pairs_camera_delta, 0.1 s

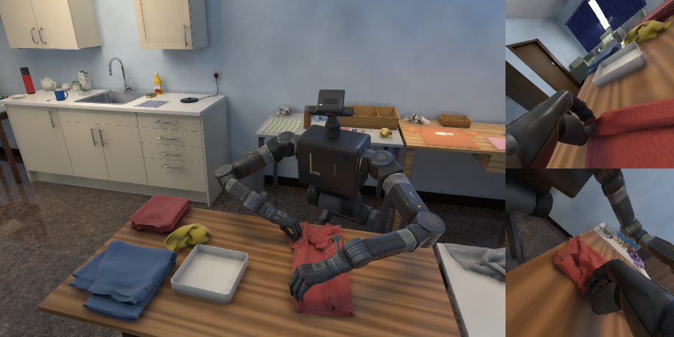R 164 277 1365, 29 88 37, 95 -20 -25, 0, tips 16 46 121, 21 59 125, 4 56 123, -12 54 122, -28 56 109. L 142 386 1048, -36 87 35, 93 28 26, 0, tips 15 -42 123, 20 -57 125, 4 -56 125, -13 -51 122, -27 -53 109. Base. Camera 843, -2 -91 -42

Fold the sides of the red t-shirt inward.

R: position x=+1 y=-3 z=-2 rotation rx=+0.2 ry=-0.5 rz=+1.0 thumb thumb_x=+1 thumb_y=+10 thumb_z=-4 index index_x=-1 index_y=-11 index_z=-4 middle middle_x=+0 middle_y=-1 middle_z=+0 ring ring_x=+0 ring_y=+0 ring_z=+0 little little_x=+0 little_y=+0 little_z=+0 | L: thumb thumb_x=+2 thumb_y=-15 thumb_z=-6 index index_x=+0 index_y=+11 index_z=-4 middle middle_x=+0 middle_y=+6 middle_z=-3 ring ring_x=+0 ring_y=+0 ring_z=+0 little little_x=+0 little_y=+0 little_z=+0 | base forward=+0 left=+0 turn_left=+0.0
